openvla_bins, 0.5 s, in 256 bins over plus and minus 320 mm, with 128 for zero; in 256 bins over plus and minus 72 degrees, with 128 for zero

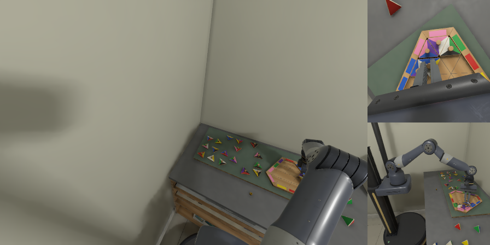R 696 316 710, 26 88 40, -72 45 -53, 11. Base. Camera 768, 0 -75 -66

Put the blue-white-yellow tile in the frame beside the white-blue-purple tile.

129 132 132 128 128 128 0 128 128 128
